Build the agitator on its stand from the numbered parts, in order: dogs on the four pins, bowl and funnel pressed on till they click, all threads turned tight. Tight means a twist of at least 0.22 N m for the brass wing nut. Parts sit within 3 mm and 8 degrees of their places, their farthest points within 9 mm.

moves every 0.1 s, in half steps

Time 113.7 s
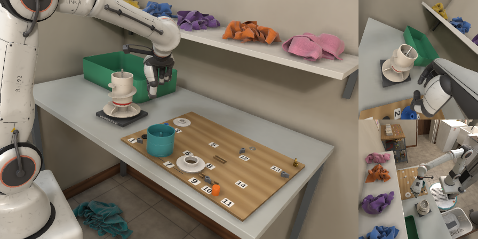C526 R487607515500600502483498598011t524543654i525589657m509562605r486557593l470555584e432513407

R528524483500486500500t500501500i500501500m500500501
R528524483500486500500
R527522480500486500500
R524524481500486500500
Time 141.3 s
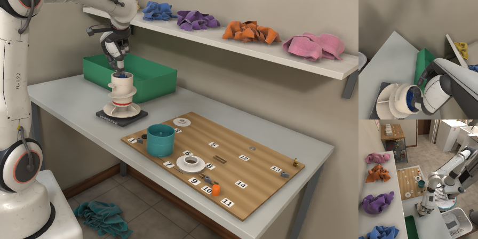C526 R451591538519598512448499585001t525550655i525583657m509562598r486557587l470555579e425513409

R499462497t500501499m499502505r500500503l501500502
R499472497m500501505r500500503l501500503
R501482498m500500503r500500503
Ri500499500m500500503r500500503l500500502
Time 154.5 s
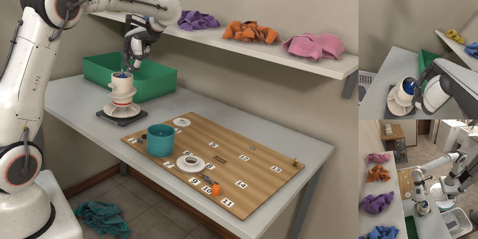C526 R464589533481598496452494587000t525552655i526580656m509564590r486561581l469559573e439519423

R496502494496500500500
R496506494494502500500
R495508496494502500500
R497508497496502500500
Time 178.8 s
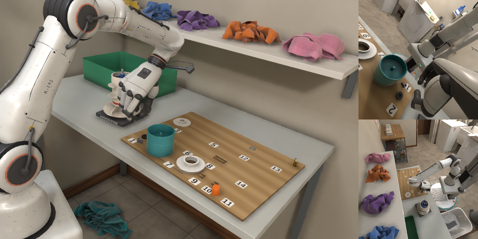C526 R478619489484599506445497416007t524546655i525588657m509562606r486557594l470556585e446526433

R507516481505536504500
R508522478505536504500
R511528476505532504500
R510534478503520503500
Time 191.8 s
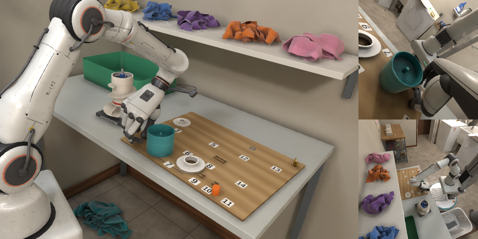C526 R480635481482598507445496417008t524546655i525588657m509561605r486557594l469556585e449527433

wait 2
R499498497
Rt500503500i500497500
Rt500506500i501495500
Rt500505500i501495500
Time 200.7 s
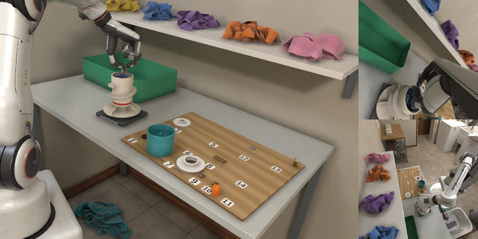C526 R460591541512598485583498555000t526551654i526580657m509564590r485561580l469559573e420517425

R501510496
R501508498
R499508497
R499508497
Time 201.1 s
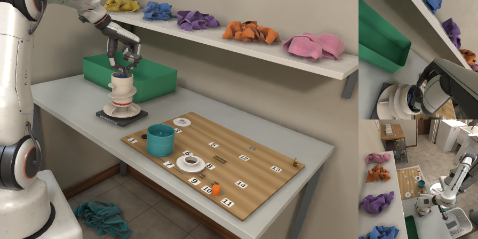C526 R460594540512598485583498556000t526551654i526580657m509564590r485561580l469559573e420517425

R501508498
R501508498
R501510498
R499508497
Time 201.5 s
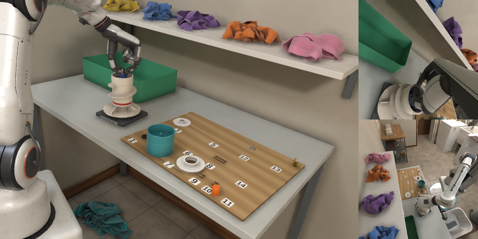C526 R460595541512598485583498556000t526551655i526580656m509564590r485561580l469559573e420517425

R499498497
hold
hold
R501498496
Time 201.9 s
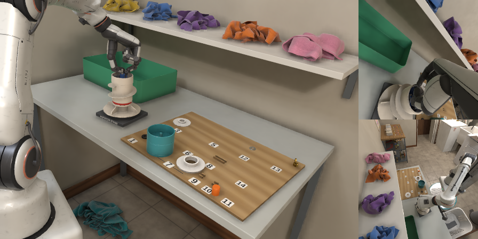C526 R460595541512598485583498556000t526551655i526580657m509564590r485561580l469559573e420517425

hold
hold
Rt499503499i500497499
Rt500501500i500499500
R499496497t500499500i500501500
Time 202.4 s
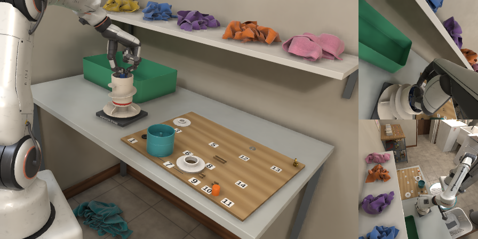C526 R460595540512598485583498556000t526551655i526580657m509564590r485561580l469559573e420517425

R499486497
R501474498
R501464498i500502500m500499506r500498505l501498503
R501462496t499501500m500498510l500498504
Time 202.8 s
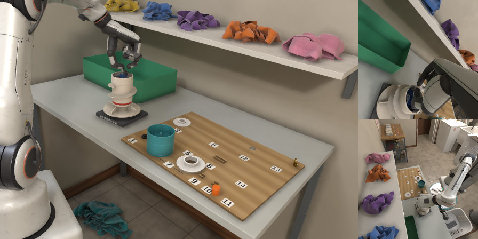C526 R460591540512598485583498555001t526550655i526581657m509563592r486560581l469559574e420517424

R499468497m500498510r500499504l501496505
R499482497m500500507r501497505l501498506
R501492498r500497505l501499505
Rm500500503r500498504l500501504
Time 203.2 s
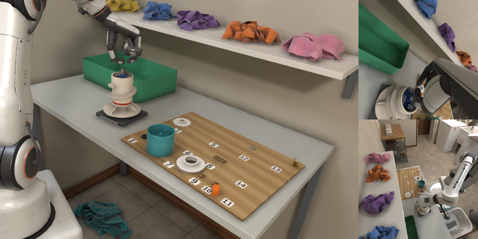C526 R460586540512598485583498556000t525551655i526583657m509562603r486556589l470555581e420517424

Rr500500503l501500502
Rm499500502l501500502
Rr500501502
Rr500501502
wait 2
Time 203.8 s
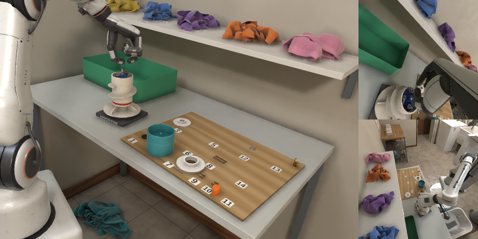C526 R460586540512598485583498556000t525551655i526583657m508561605r486557593l470555584e420517424

hold
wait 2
R501500496505508504500t499497500i499503500
R501504496511516511500
R502504494517520513500t500497500
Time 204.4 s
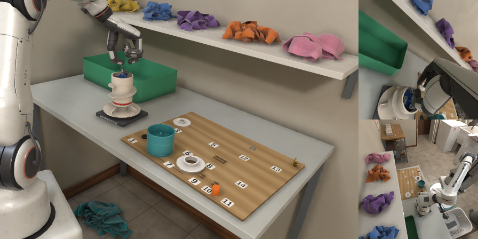C526 R460587540508599488586499550003t524549655i526585657m508562605r486557593l470555584e420517424

R502504494519522511500
R502504494519522511500
R503504493517522511500
R502504494516520508500
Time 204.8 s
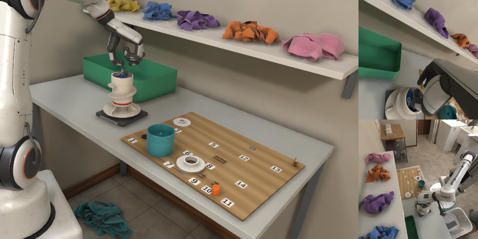C526 R460589540498600503594501533004t525548655i525586657m508562605r486557593l470555584e421515420

R500504494513516505500
R500502496507508503500
hold
hold
R501498498500500500500
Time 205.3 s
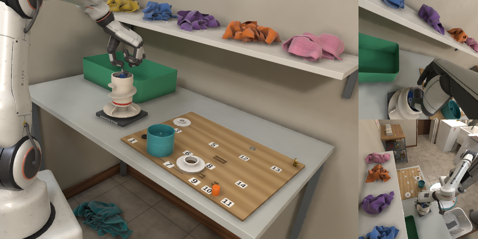C526 R460589540496600508596501528004t525548655i525586657m508562605r486557593l470555584e421515418

hold
hold
R501504498i501500500
R501512498502500501500
R501518498
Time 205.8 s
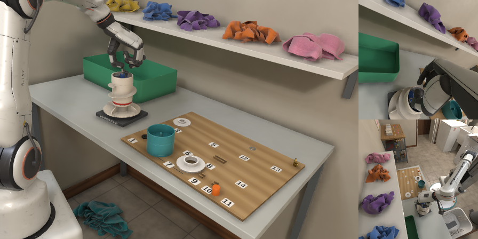C526 R460591540496600509596502528005t525548655i526586657m508562605r486557593l470555584e421515418

R500518496
R499514497i499500500
R501506498
R501502498
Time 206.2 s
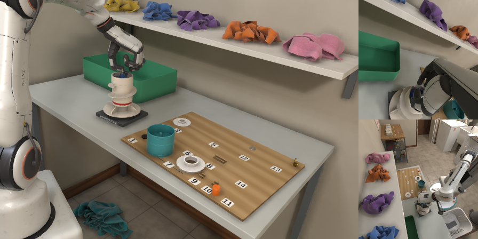C526 R460594540496600509596502528005t525548655i526586657m508562605r486557593l470555584e421515418

hold
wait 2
Rt500505500i500495500
hold
Ri501494500
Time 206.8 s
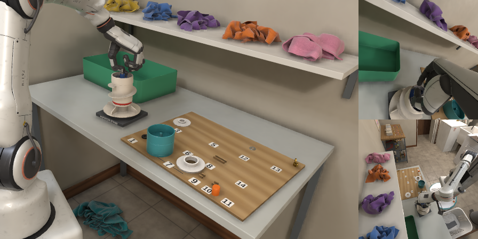C526 R460594540496600509596502528000t525551655i526582657m508561605r486557593l470555584e421515418

Rt500503500i501494499
Rt500499500i500497499
Rt500501498i500498498m500500499
Rt500504497i500496497m501500496r500500496l500500496
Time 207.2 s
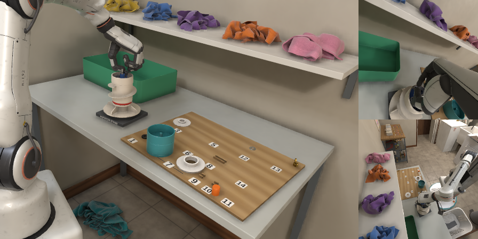C526 R460594540496600509596502528000t525551655i526580657m508561605r486557593l470555584e421515418

Rm501500495l501500496
Rm500500495r500500496l501501496
Rm500500495r500500496l501501496
Rm500500496r499500496
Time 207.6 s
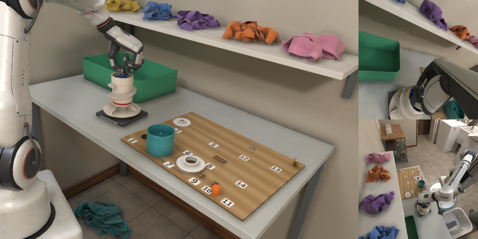C526 R460594540496600509596502528000t524551654i526580657m509562598r487557588l470556579e421515418

Rt501505498m500500496r499501496l500501497
Rm500500496r500501496l500501497
R499494497498498499500m500500496l500501497
R499486497496496499500m500501497r500501497l500501497
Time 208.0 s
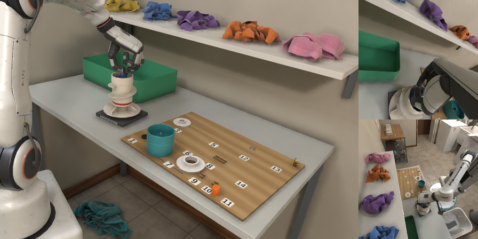C526 R460594540496600508596502529000t524551654i526580657m509562593r486557583l470558575e421515418

R500482500489492496500
R501484503482484491500m500502498r499502499l500501499
R500488504476480489500
R501488503473478486500r499502499
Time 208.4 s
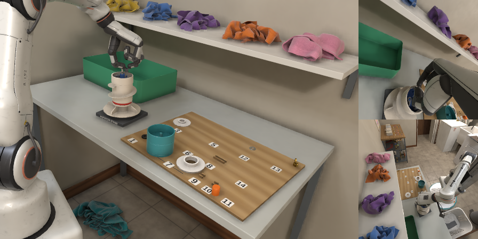C526 R460591540501600495592501538000t525551654i526580657m509564590r486559581l469559573e421516423

R501490503475480486500
R502490501481484489500
R503492499488488491500
hold
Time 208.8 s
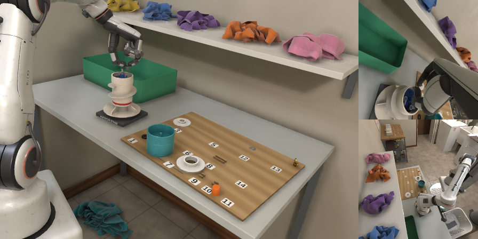C526 R461589540512598481587499550000t525551654i526580657m509564590r485560581l469559573e420519428

R501498498
hold
R501498498
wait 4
R499500497
R497502497
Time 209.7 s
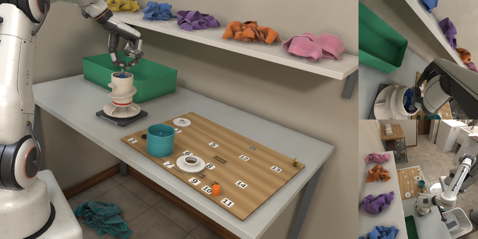C526 R461589541512597481586499550000t525551654i526580657m509564590r485560581l469559573e420519428

R495506496
R493508495498500499500
R495508496
R497508497
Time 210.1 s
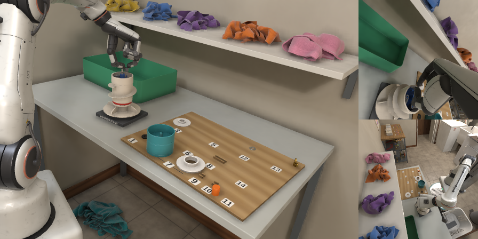C526 R460591540512597480586499550000t525551654i526580657m509564590r485560581l469559573e420519428

R499508497
R499508497
R501508498
R501510498
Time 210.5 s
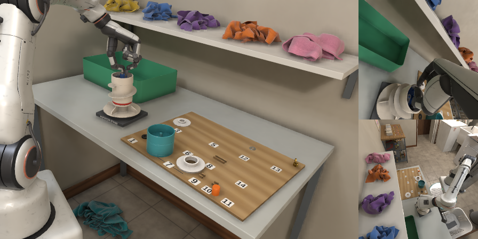C526 R460593540512597480586499550000t525551654i526580657m509564590r485560581l469559573e420519429

R501510498
R501508498
R501508496
R500510496
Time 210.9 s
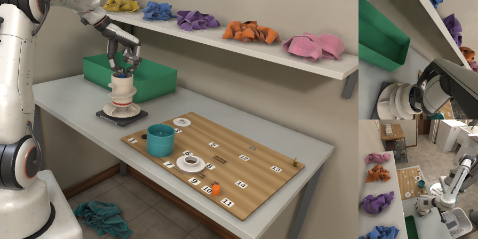C526 R460595540512597480586499550000t525551655i526580656m509564590r485560581l469559573e420519429

R499498497
Ri500497500
hold
hold
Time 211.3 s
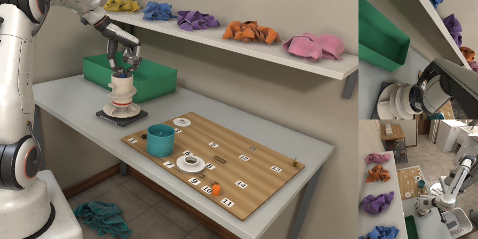C526 R460595540512597480586499550000t525551655i526580657m509564590r485560581l469559573e420519429

hold
hold
Rt500504498
Rt500501500i500499500
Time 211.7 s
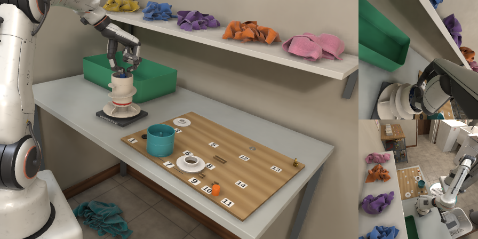C526 R460595540512597480586499550000t525551655i526580657m509564590r485560581l469559573e420519429

R501498496t500499500i500501500
R501488496
R500476496t500499500
R499462497i500502500m500499506r500498503l500499502
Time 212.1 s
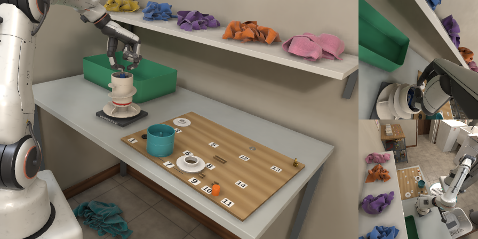C526 R460592540512597480586499550001t525550655i526581657m509564590r485560581l469559573e420519428

R501458498t500501500m500498510r501496505l500500505
R501468498m500498510r500498508l500499505
R501480498m499499507r500500506
Rr500500504l502497505
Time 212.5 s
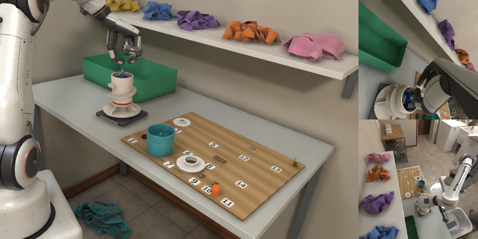C526 R460586540512597480586499550000t525551655i526583657m509561602r486557589l469558579e420519428

Rm500500503r500500503l502497505
Rm500501503r500500503l501498504
Rr500500503l500500502
hold
Rl500500501
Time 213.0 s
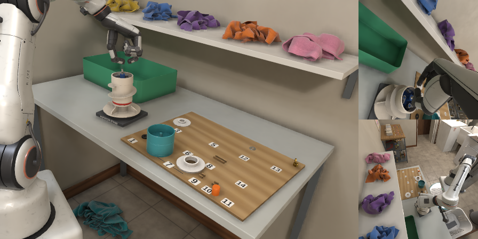C526 R460586540512597480586499550000t525551655i526583657m509562605r486557593l470555584e420519428

hold
hold
R511494493t500494500i499505500
R527490491t499488500i498510499
R549498484504494501500t499488501i498511500
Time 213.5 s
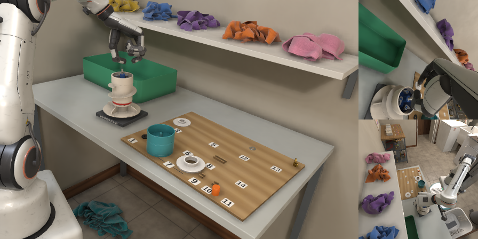C526 R463586539512597480586499550008t524546655i525588657m509562605r486557593l470555585e421518428

R568510478506486502500t500493500i499507500
R585520472507478505500
R592526470509472505500
R595530469511468504500
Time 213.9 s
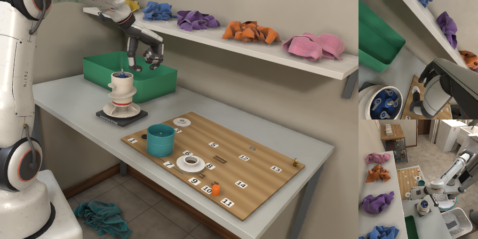C526 R480590535512598485578500563019t524538655i524595657m509562605r486557593l470555585e425515419

R595532469513466505500
R592536470512466507500
R592540470510468508500
R583546473509470505500
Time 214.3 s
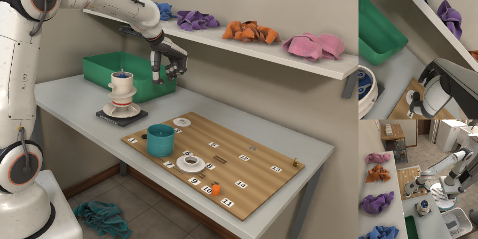C526 R500599530508600495559500581019t524539655i524595657m509562605r486557593l470555585e430514414

R572548478509474505500
R563556479508474507500
R556564482508474507500
R549574484508476507500
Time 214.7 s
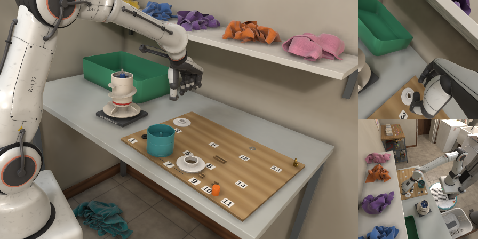C526 R515613526502600501539498592019t524539655i524595657m509562605r486557593l470555585e439517417

R537578488505482504500
R525578490504490501500
R511566493
R504544495
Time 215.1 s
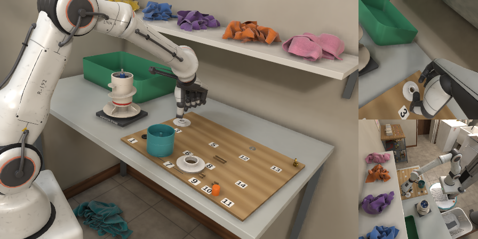C526 R519628524500600503532497595019t524539655i524595657m509562605r486557593l470555585e447521421

R501524498
R499514497
hold
hold
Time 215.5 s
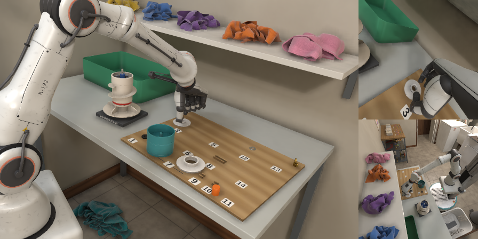C526 R519631524501600503533497594019t524539655i524595657m509562605r486557593l470555585e448522422

hold
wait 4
R496502505
R492508510
R493516506
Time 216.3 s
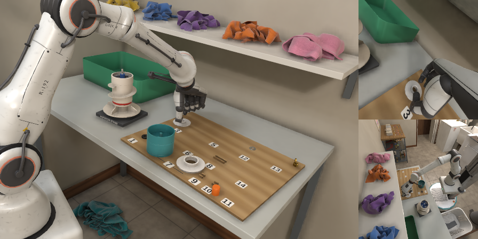C526 R519632526501600503532497595019t524539655i524595657m509562605r486557593l470555585e449522423

R497520501
R499516497
R499508497
R499502497
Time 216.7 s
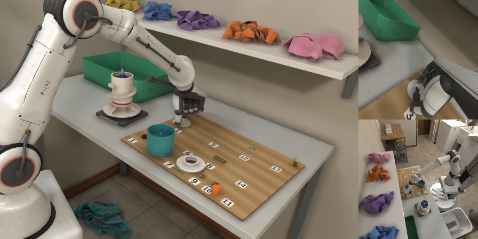C526 R518636526501600503533497595019t524539655i524595657m509562605r486557593l470555585e449523424

hold
hold
hold
Rt500507500i501495500
hold
